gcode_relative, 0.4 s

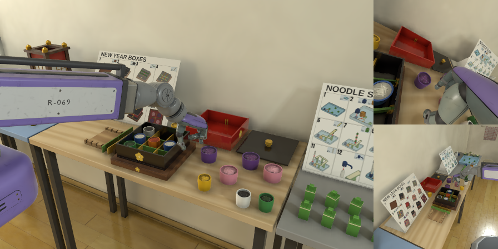R 613 -204 108, 4 -2 -100, 85 -53 4, 27, tips 15 15 122, 15 80 123, 7 34 85, -9 31 78, -19 32 70. Base. Camera -168 -598 619, 79 42 -45, 47 -88 0

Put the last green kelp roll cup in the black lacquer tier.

G91 G1 X-22.8 Y-89.5 Z-8.3 A-1.2 B-1.5 C-1.6 S28.3
M100 (middle) -1.0 1.9 1.0
